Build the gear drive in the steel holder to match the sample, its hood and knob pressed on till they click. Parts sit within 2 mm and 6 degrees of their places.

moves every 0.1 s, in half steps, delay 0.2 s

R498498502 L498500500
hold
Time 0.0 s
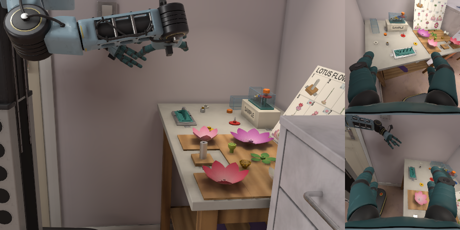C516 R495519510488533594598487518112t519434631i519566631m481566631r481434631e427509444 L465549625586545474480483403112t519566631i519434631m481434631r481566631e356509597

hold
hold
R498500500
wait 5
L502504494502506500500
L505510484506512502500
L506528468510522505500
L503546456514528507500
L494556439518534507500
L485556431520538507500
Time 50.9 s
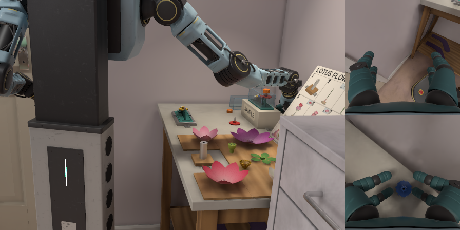C516 R632595604541579546575500434036t519474611i519526610m481526610r481474610e550538533 L393597604556558559572500431112t519566631i519434631m481434631r481566631e375545499

R500512498
R500512500
R500512500
R500514500
R498514498
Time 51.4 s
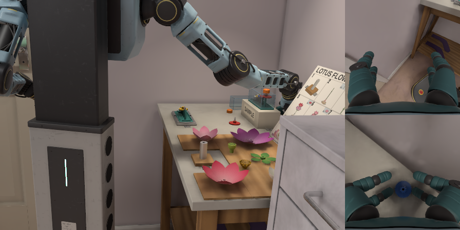C516 R632598604541579546575500434036t519474611i519526610m481526610r481474610e549538534 L393597604556557559572500431112t519566631i519434631m481434631r481566631e375545499

R498512498
R498510498
R498508500
R498508500
R498508500
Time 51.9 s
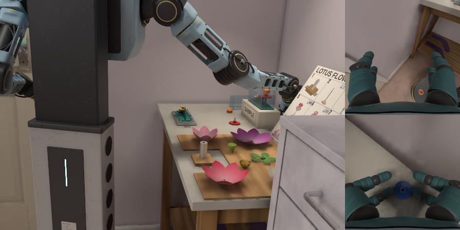C516 R632601604541579546575500434036t519474611i519526610m481526610r481474610e549538536 L393597604556557559572500431112t519566631i519434631m481434631r481566631e375545499

R498508498
R498498500
R498498498
hold
hold
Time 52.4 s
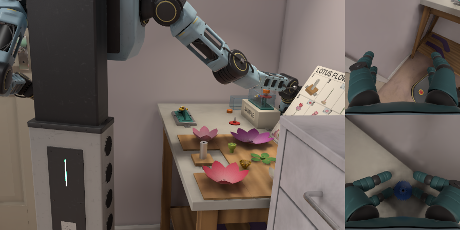C516 R632601604541579546575500434036t519474611i519526610m481526610r481474610e549538537 L393597604557557559572500431112t519566631i519434631m481434631r481566631e375545499

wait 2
Rt500503499i500496499m500497499r500503499
R500498498t500504500i500497500m500497500r500503500
Rt500502499i500496498m500496498r500504498
Rt500504497i500493496m500492496r500508496
Rt500507495i500489494m500489494r500511494
Rt500506497i500492496m500492496r500508496
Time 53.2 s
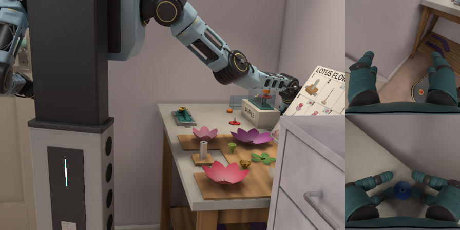C516 R633601604541579546575500434029t519477610i519522609m481523609r481477609e549538536 L393597604556558559572500431112t519566631i519434631m481434631r481566631e375545499

Ri500495498m500492496r500508496
hold
R498492498
R498488498
R498478498
